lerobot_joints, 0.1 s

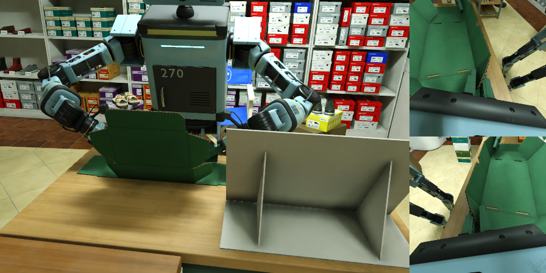R joints 77 49 -73 92 120 -64 -89, 461 -147 35, -19 77 -61, 93 33 14, 10. L joints 66 44 -55 91 110 -74 -84, 464 144 35, -20 -77 -61, -93 34 -13, 10. Torso joints 457. Base. Camera 1448 227 494, -92 -9 -37, -11 99 2
{"right_j1.pos": 77.4, "right_j2.pos": 49.2, "right_j3.pos": -72.5, "right_j4.pos": 92.0, "right_j5.pos": 120.4, "right_j6.pos": -64.0, "right_j7.pos": -88.6, "right_grip.pos": 9, "left_j1.pos": 66.5, "left_j2.pos": 44.1, "left_j3.pos": -55.0, "left_j4.pos": 90.6, "left_j5.pos": 110.0, "left_j6.pos": -73.6, "left_j7.pos": -84.5, "left_grip.pos": 9, "t1.pos": 456.8, "forward.pos": 0.0, "left.pos": 0.0, "turn_left.pos": 0.0}

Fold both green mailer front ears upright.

{"right_j1.pos": 80.3, "right_j2.pos": 50.5, "right_j3.pos": -76.3, "right_j4.pos": 94.7, "right_j5.pos": 116.3, "right_j6.pos": -62.0, "right_j7.pos": -68.3, "right_grip.pos": 7, "left_j1.pos": 69.2, "left_j2.pos": 46.1, "left_j3.pos": -59.2, "left_j4.pos": 93.9, "left_j5.pos": 106.4, "left_j6.pos": -71.1, "left_j7.pos": -64.7, "left_grip.pos": 7, "t1.pos": 456.3, "forward.pos": -0.1, "left.pos": 0.0, "turn_left.pos": 0.0}
